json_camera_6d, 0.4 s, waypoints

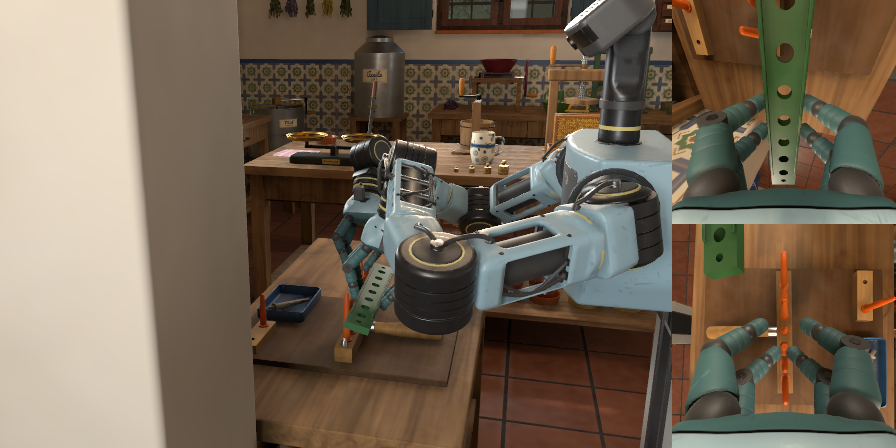R 46 72 1305, -12 96 -27, -97 -6 22, 32, tips 19 -24 131, 19 24 131, -19 10 132, -19 -10 133. L 59 112 1102, -25 91 32, 94 30 -13, 31, tips 19 24 130, 19 -23 130, -19 -23 131, -19 24 131. Base. Camera 579, -1 -96 -27
{"right": {"position": [0.046, 0.072, 1.305], "rotation": [-0.199, -0.288, -0.937, -0.973, -0.055, 0.224], "gripper": 0.032, "thumb": [0.019, -0.024, 0.131], "index": [0.019, 0.024, 0.131], "middle": [-0.019, 0.010, 0.132], "ring": [-0.019, -0.010, 0.133]}, "left": {"position": [0.059, 0.112, 1.102], "rotation": [0.219, -0.268, 0.938, 0.943, 0.303, -0.134], "gripper": 0.031, "thumb": [0.019, 0.024, 0.130], "index": [0.019, -0.023, 0.130], "middle": [-0.019, -0.023, 0.131], "ring": [-0.019, 0.024, 0.131]}, "base": [0.000, 0.000, 0.000]}

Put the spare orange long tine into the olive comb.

{"right": {"position": [0.045, 0.075, 1.306], "rotation": [-0.199, -0.288, -0.937, -0.973, -0.056, 0.224], "gripper": 0.032, "thumb": [0.018, -0.024, 0.131], "index": [0.019, 0.025, 0.131], "middle": [-0.019, -0.004, 0.127], "ring": [-0.019, 0.006, 0.126]}, "left": {"position": [0.059, 0.112, 1.102], "rotation": [0.219, -0.266, 0.939, 0.944, 0.303, -0.134], "gripper": 0.016, "thumb": [0.019, -0.008, 0.116], "index": [0.019, 0.024, 0.095], "middle": [-0.019, 0.024, 0.096], "ring": [-0.019, -0.024, 0.100]}, "base": [0.000, 0.000, 0.000]}
